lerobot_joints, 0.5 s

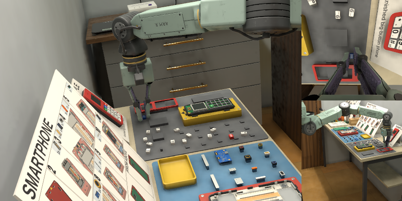R joints -24 106 105 69 69 82 -136, 850 -100 784, 0 0 -100, 100 8 0, 9. Torso joints 558. Base. Camera 801 934 1259, 2 -92 -39, -99 4 -14
{"j1.pos": -24.1, "j2.pos": 106.2, "j3.pos": 105.5, "j4.pos": 68.9, "j5.pos": 69.2, "j6.pos": 81.8, "j7.pos": -135.9, "grip.pos": 8, "t1.pos": 557.5, "forward.pos": 0.0, "left.pos": 0.0, "turn_left.pos": 0.0}

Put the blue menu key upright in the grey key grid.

{"j1.pos": -24.3, "j2.pos": 108.1, "j3.pos": 104.0, "j4.pos": 68.6, "j5.pos": 67.9, "j6.pos": 84.1, "j7.pos": -133.7, "grip.pos": 7, "t1.pos": 557.6, "forward.pos": -0.1, "left.pos": 0.0, "turn_left.pos": 0.0}
